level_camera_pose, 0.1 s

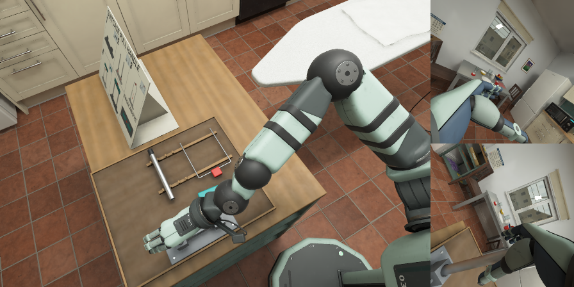R -136 618 99, -45 89 6, -75 -34 -57, 80, tips 12 -7 104, 17 85 105, 3 86 106, -11 86 102. L -16 372 -200, -52 4 85, 85 0 52, 81, tips 13 10 103, 18 -89 104, 3 -89 105, -11 -90 102. Base. Camera 794, -4 87 49, 100 5 0
R466655275455589506425466443080t500500500i500500500m500500500r500500500 L496593200448504585585500552081t500500500i500500500m500500500r500500500 B500500500

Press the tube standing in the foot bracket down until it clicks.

R466655274461592493422463449080i500499500
